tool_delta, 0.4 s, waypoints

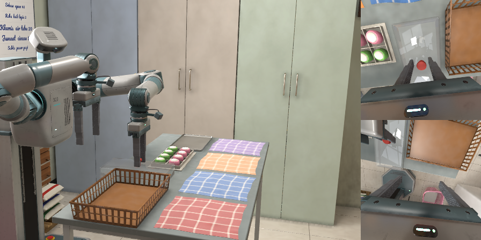R -322 367 1409, 0 100 0, -20 0 -98, 128. L -153 506 1554, 0 100 0, -25 0 -97, 50. Base. Camera 569, 0 21 98, 100 -2 0

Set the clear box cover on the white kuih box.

R500500500500500500500 L492501500500500500500
